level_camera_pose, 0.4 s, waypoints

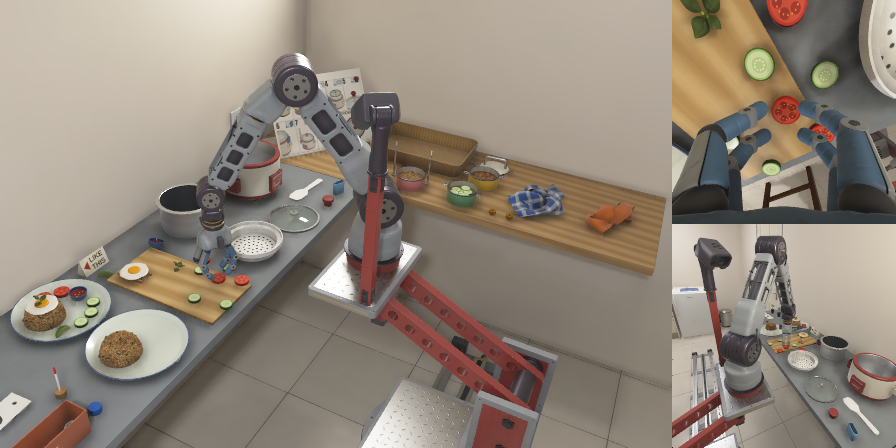R -296 1131 1475, 0 100 0, 84 0 54, 33, tips 18 -25 147, 18 24 147, -18 24 147, -18 -24 147. Base. Camera 1183, 2 55 84, 100 -4 0
R426783619500600500584500554033t500500500i500500500m500500500r500500500 B500500500

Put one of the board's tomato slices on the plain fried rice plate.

R426786621500600500584500554034
